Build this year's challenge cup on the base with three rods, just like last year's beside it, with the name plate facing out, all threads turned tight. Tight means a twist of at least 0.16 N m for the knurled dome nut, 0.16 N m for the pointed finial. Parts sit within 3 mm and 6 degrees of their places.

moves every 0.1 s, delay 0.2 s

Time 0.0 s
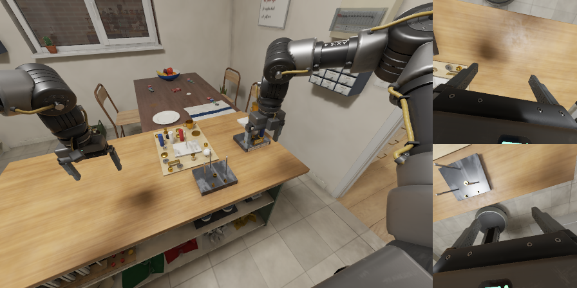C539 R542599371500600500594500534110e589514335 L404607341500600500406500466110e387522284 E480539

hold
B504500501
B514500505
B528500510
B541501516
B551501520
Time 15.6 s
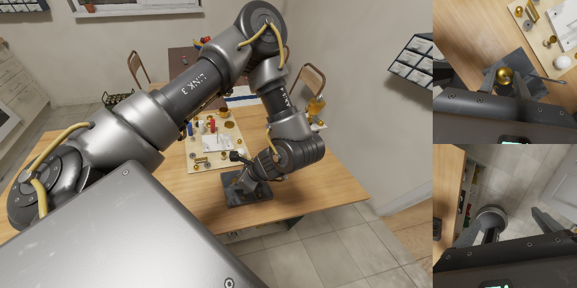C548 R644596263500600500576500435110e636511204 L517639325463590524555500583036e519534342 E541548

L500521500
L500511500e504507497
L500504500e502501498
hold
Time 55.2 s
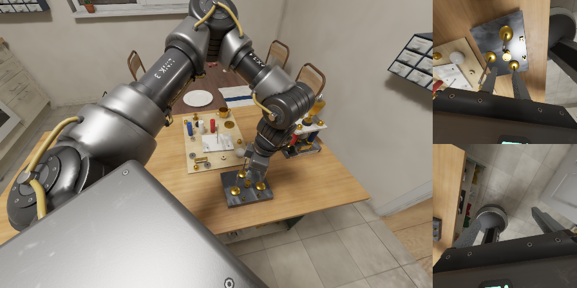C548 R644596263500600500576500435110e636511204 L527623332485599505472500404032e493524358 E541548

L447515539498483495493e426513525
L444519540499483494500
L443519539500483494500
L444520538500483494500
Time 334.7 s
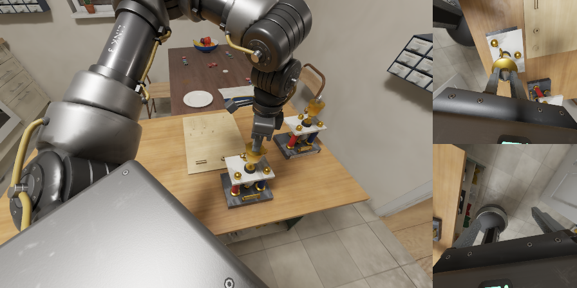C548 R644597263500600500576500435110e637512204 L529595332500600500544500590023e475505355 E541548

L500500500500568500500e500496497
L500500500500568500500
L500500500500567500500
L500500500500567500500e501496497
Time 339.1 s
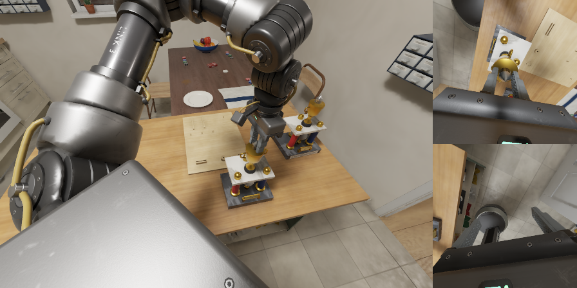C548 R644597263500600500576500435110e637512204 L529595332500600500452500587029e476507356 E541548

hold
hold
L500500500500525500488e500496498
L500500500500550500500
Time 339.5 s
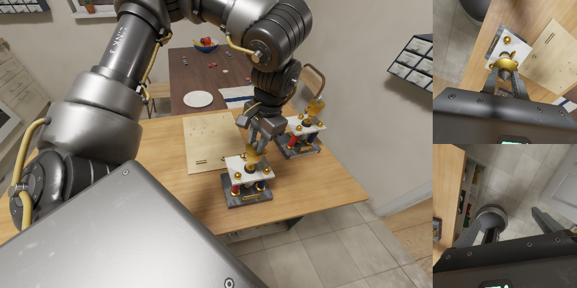C548 R644597263500600500576500435110e637512204 L529595332500600500451500587029e475507356 E541548

L500500500500565500500
L500500500500566500500e500497498
L500500500500567500500
L500500500500568500500e500495497
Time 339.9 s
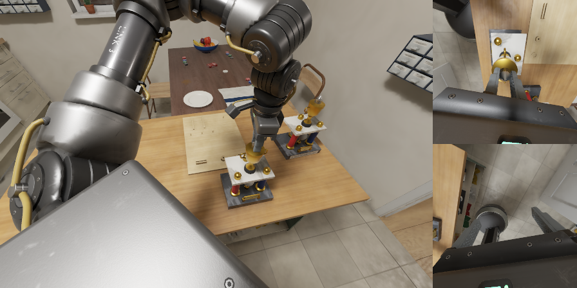C548 R644598263500600500576500435110e637512204 L529595332500600500533500595022e475506355 E541548

L500500499500568500500
L500500499500567500500
L500500499500567500500e500496497
L500500499500567500500
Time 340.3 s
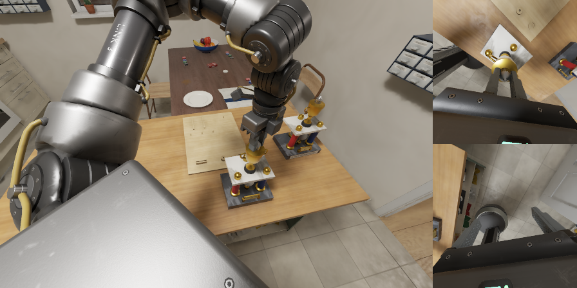C548 R644598263500600500576500435110e637512204 L529595332500600500590500543022e475504355 E541548

L500500499500567500500
L500500499500567500500e500496498
L500500499500567500500
L499500499500568500500
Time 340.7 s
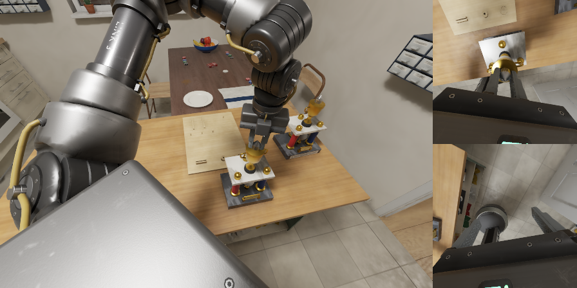C548 R644597263500600500576500435110e637512204 L529595332500600500585500447022e475503353 E541548

L499500499500567500500e499496497
L499500499500568500500
L499500499500567500500
L499500500500568500500e500496498
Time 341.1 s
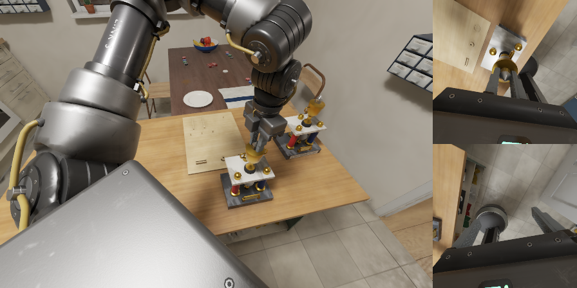C548 R644597263500600500576500435110e637512204 L529595332500600500512500401022e475501352 E541548

L499500500500567500500
L499500500500567500500
L499500500500568500500e500496497
L499500500500568500500
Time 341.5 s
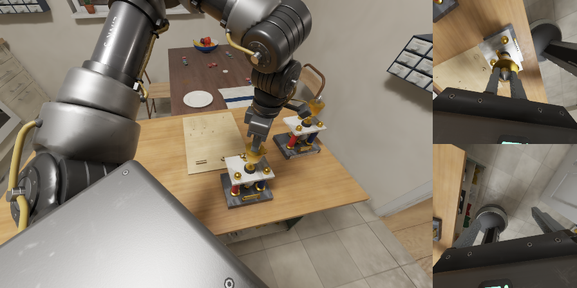C548 R644598263500600500576500435110e637512204 L529595332500600500430500429022e475500352 E541548

L499500500500567500500
L499500500500559500510e500497497
L500500500500517500507
L500500500500472500500
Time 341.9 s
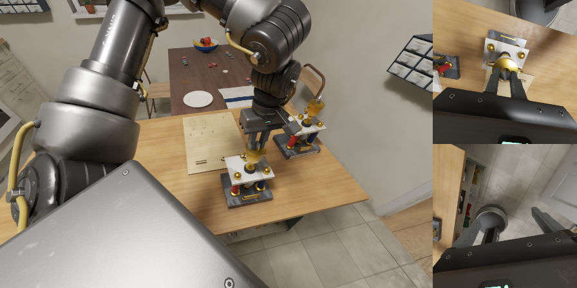C548 R644598263500600500576500435110e637512204 L529595332500600500400500496026e475499351 E541548

L500500500500441500500e500502502
L500500500500433500500
L500500500500433500500
L500500500500432500500e499504503
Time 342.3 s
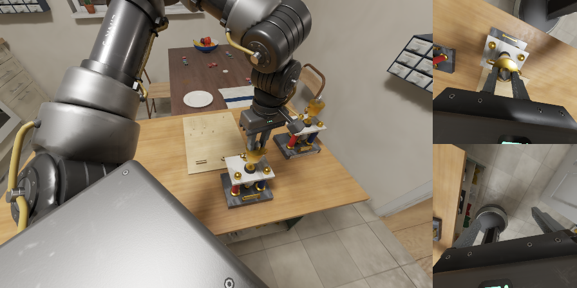C548 R644598263500600500576500435110e637512204 L529595332500600500424500435029e476499351 E541548

L500500500500432500500
L500499500500433500500
L500499500500433500500e499503502
L500500500500433500500
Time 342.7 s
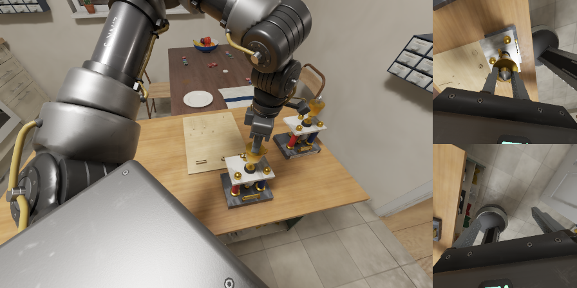C548 R644597263500600500576500435110e637512204 L529595332500600500492500400029e475501352 E541548

L500500500500432500500
L500500500500432500500e500503502
L500500500500433500500
L500500500500432500500
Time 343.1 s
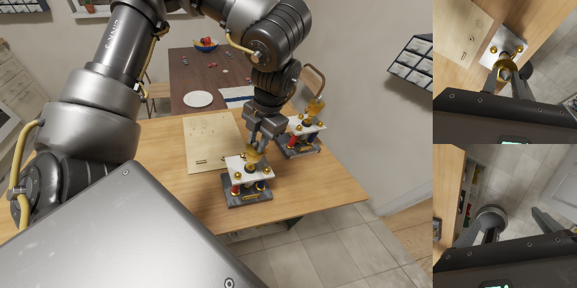C548 R644597263500600500576500435110e637512204 L529595332500600500573500431029e475503353 E541548

L499500499500433500500e500502502
L499500500500433500500
L500500500500432500500
L500500500500433500500e501503502
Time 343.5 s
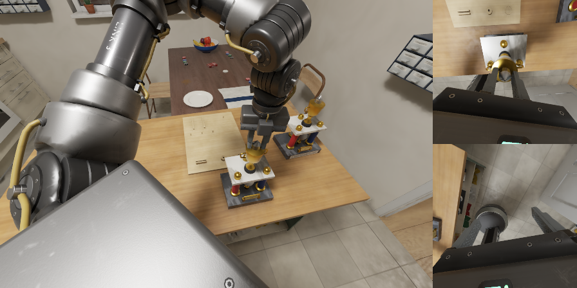C548 R644597263500600500576500435110e637512204 L529595332500600500599500514029e475504354 E541548

L500500500499433500500
L500500500499433500500
L500500500500433500500e501503501
L500500500500433501500
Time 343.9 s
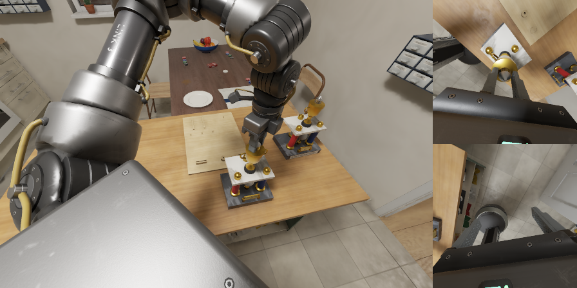C548 R644598263500600500576500435110e637512204 L529595332500600500541500591029e475506355 E541548

L500500499500432501500e501501500
L500500499499437500500
L499500500500458500500
L499500500500481500500
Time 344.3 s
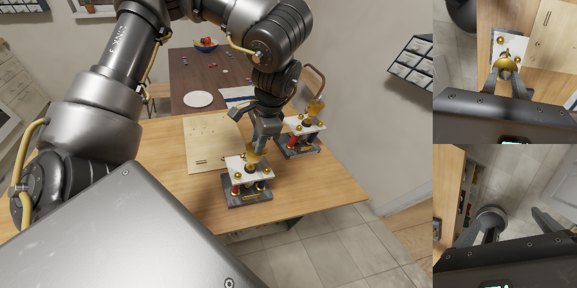C548 R644597263500600500576500435110e637512204 L529595332500600500458500591029e476506356 E541548

hold
hold
hold
L500500500500525500483
L500500500500550500500e499496499
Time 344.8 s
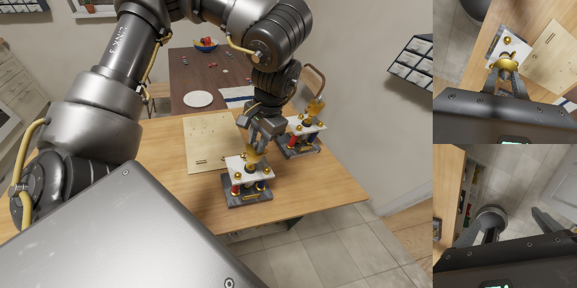C548 R644597263500600500576500435110e637512204 L529595332500600500451500587029e476507356 E541548

L500500500500565500500
L500500500500567500500e499494497
L500500500500568500500
L500500500500568500500
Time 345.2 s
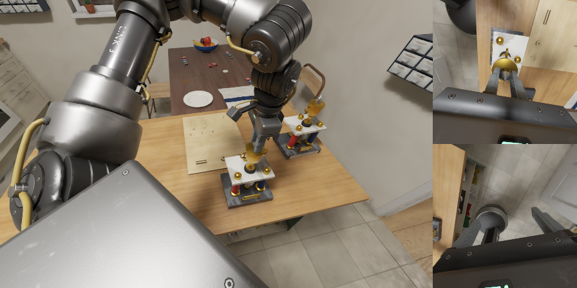C548 R644597263500600500576500435110e637512204 L529595332500600500522500598022e476506355 E541548

L500500500500568500500e500496498
L500500499500568500500
L500500499500567500500
L500500499500568500500e499496498
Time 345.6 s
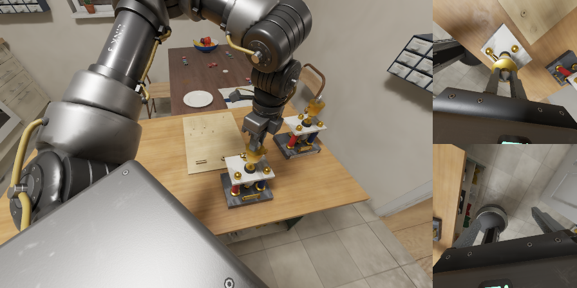C548 R644597263500600500576500435110e637512204 L529595332500600500590500544022e476504354 E541548

L500500499500567500500
L500500499500568500500
L500500499500567500500e499496498
L500500499500567500500
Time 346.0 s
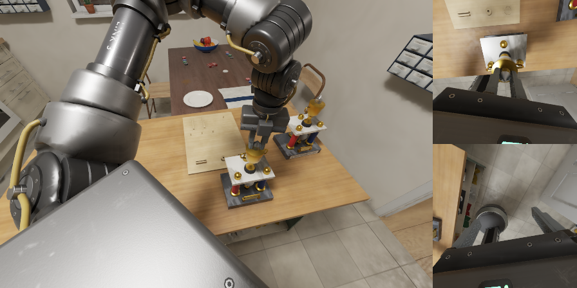C548 R644597263500600500576500435110e637512204 L529595332500600500594500467022e476503354 E541548

L500500499500568500500e499495498
L499500499500567500500
L499500500500567500500e499495497
L499500500500567500500
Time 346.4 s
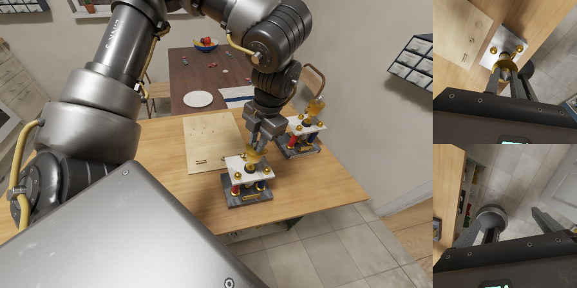C548 R644597263500600500576500435110e637512204 L529595332500600500533500406022e476502353 E541548

L499500500500567500500
L499500500500567500500e500496497
L499500500500567500500
L500500500500567500500
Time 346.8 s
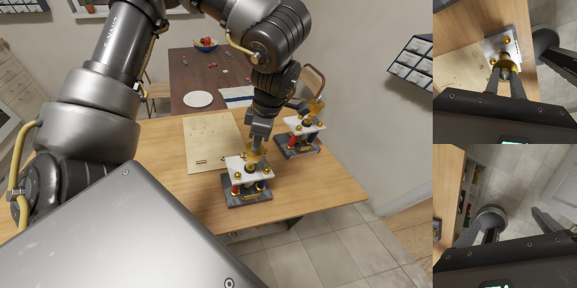C548 R644597263500600500576500435110e637512204 L529595332500600500447500415022e475500352 E541548

L500500500500567500500e500496497
L500500500500559500510
L500499500500518500506
L500499500500472500500
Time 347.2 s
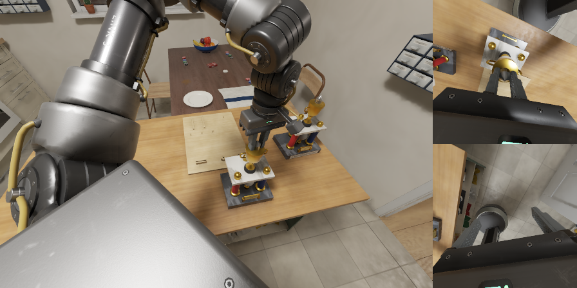C548 R644597263500600500576500435110e637512204 L529595332500600500401500487022e476499350 E541548

L500500500500441500500e500502502
L499500500500433500500
L499500500500432500500
L500500500500433500500e500503503
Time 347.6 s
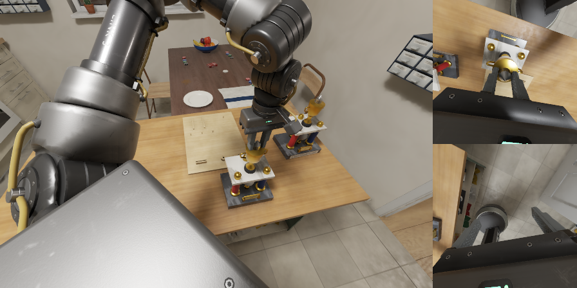C548 R644597263500600500576500435110e637512204 L529595332500600500411500454028e476499351 E541548

L500500500500433500500
L500500500500433500500
L500500500500432500500e499504502
L500500500500433500500
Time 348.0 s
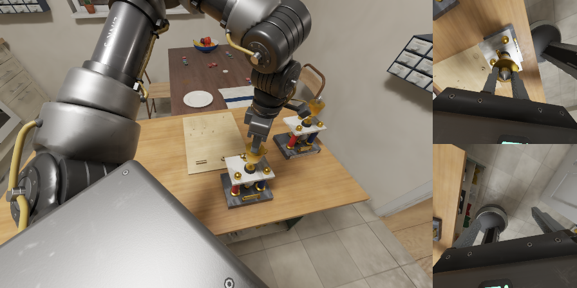C548 R644598263500600500576500435110e637512204 L529595332500600500481500402028e475502353 E541548

L500499500500433500500
L500500499500433500500e500502502
L500500500500432500500
L500500500500433500500
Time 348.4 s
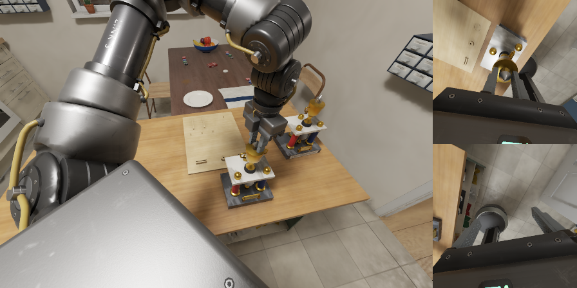C548 R644597263500600500576500435110e637512204 L529595332500600500564500424028e475503353 E541548

L500500500500433500500e500503502
L499500500500433500500
L499500500500433500500
L500500500499432500500e500503502
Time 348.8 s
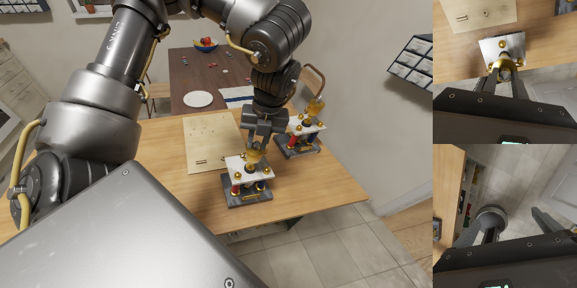C548 R644597263500600500576500435110e637512204 L529595332500600500600500503028e475504354 E541548

L500500500499432500500
L500500500500433500500
L500500499500433501500e501503502
L500500500500433501500
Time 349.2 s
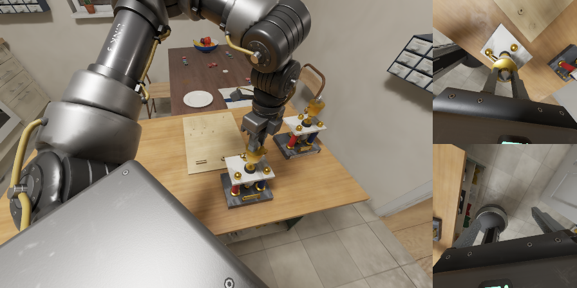C548 R644597263500600500576500435110e637512204 L529595332500600500551500586028e475505355 E541548

L500500500500433500500
L500500500500437500500e499503502
L499500500500458500500
L499500500500481500500
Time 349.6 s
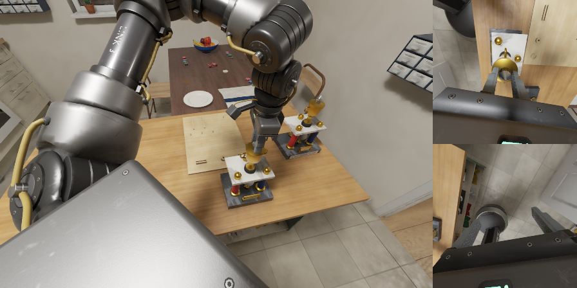C548 R644597263500600500576500435110e637512204 L529595332500600500475500597028e476507356 E541548

hold
hold
hold
L500500500500525500484
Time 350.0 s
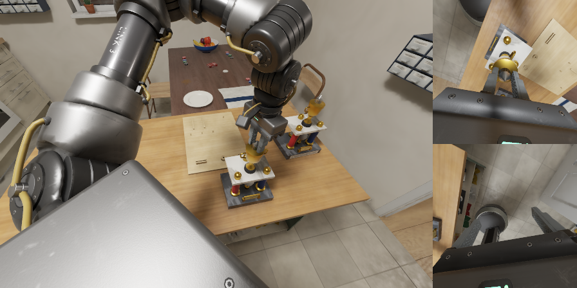C548 R644597263500600500576500435110e637512204 L529595332500600500450500587028e476507356 E541548

L500499500500550500500e500497499
L500499500500565500500
L500499500500568500500e500495497
L500499500500568500500
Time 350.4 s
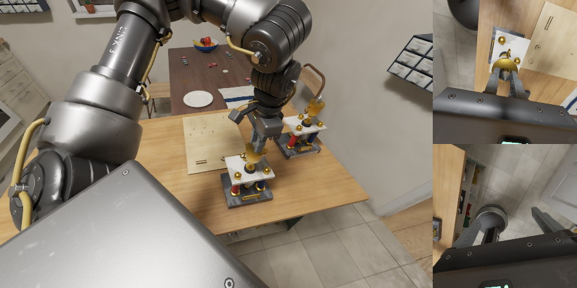C548 R644597263500600500576500435110e637512204 L529595332500600500500500600023e476506356 E541548

L500499500500567500500e499495497
L500499499500567500500
L500499499500567500500
L500499499500568500500e500495497
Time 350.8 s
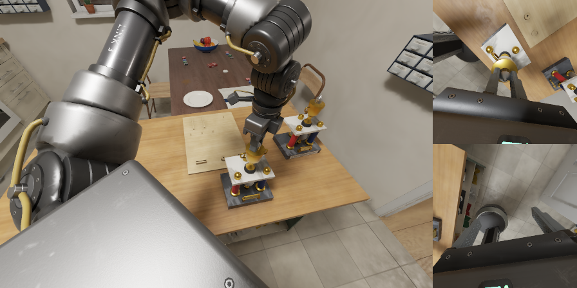C548 R644597263500600500576500435110e637512204 L529595332500600500584500554023e475505355 E541548

L500499499500568500500
L500499499500568500500
L500499499500568500500e500496497
L500499499500567500500
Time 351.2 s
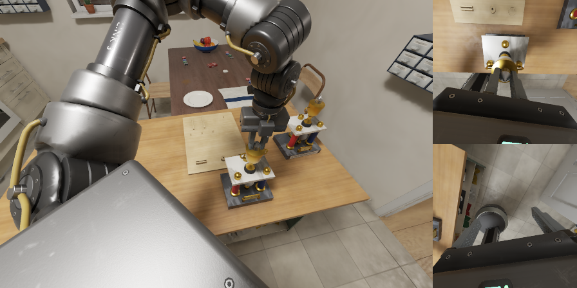C548 R644598263500600500576500435110e637512204 L529595332500600500598500478023e475504354 E541548

L500499499500564500500
L500500500500493500500e500500500
hold
L500500500
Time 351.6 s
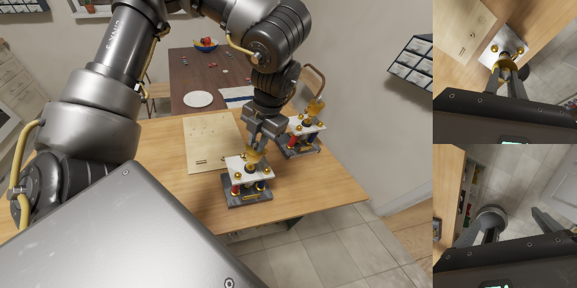C548 R644597263500600500576500435110e637512204 L529595332500600500574500433023e476503353 E541548

hold
hold
L500500500500511500500
L500500500500523500500
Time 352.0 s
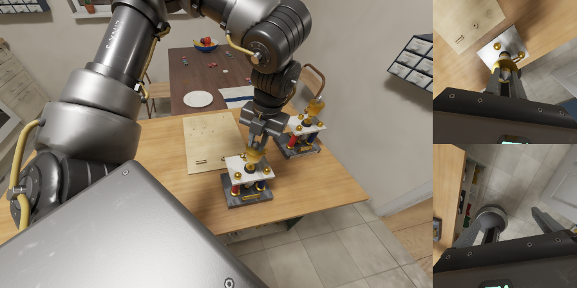C548 R644597263500600500576500435110e637512204 L529595332500600500582500443023e476503353 E541548

L500500500500531500500
L500500500500532500500
L500500500500532500500
L500500500500532500500
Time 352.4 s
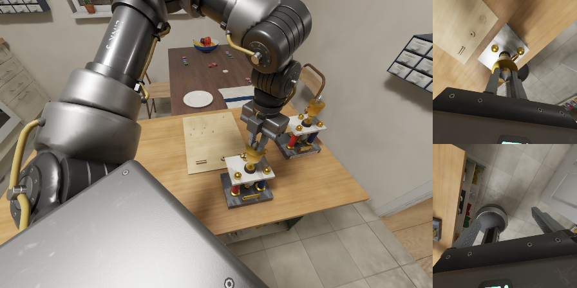C548 R644597263500600500576500435110e637512204 L529595332500600500555500416022e476503353 E541548

L500500500500532500500e499496498
L500500500500530500500
L500500500500521500500
hold
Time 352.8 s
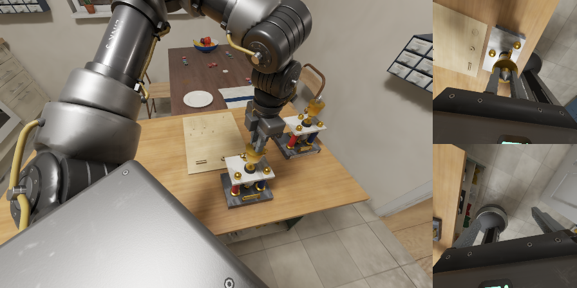C548 R644597263500600500576500435110e637512204 L529595332500600500522500403022e476502353 E541548

hold
hold
L500500500500502499510
hold
L500500500500501500500
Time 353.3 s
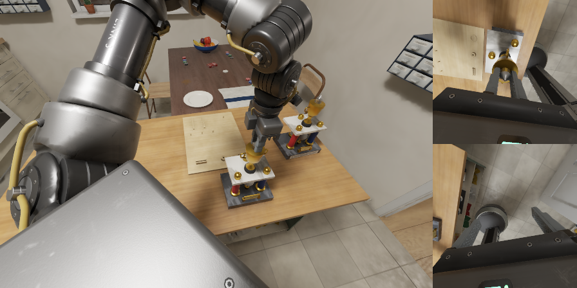C548 R644597263500600500576500435110e637512204 L529595332500600500514500401025e476502353 E541548

hold
L500495499
L499487499
L493478495
